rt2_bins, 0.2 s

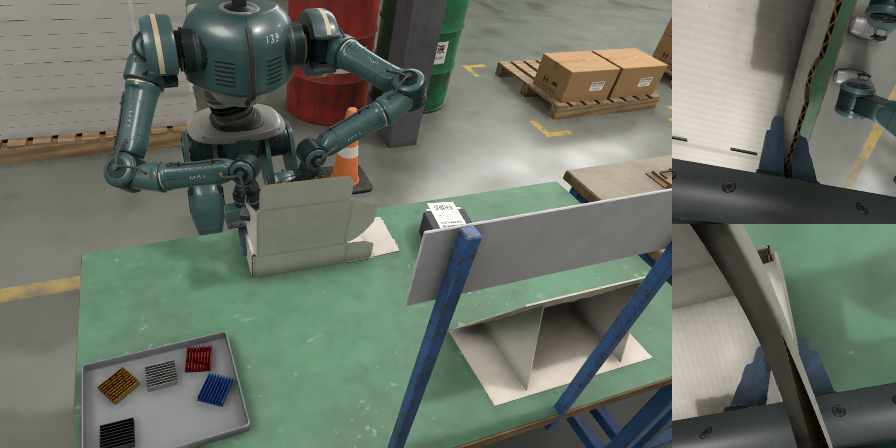R 457 -82 811, 28 -1 -96, -4 -100 0, 28. L 383 88 808, 1 0 -100, -100 5 -1, 3. Base. Camera 1344 -278 1679, -69 32 -65, 36 93 9

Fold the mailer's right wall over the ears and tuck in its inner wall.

0 128 124 130 127 130 128 210 128 128 128 128 128 128 254 128 128 128
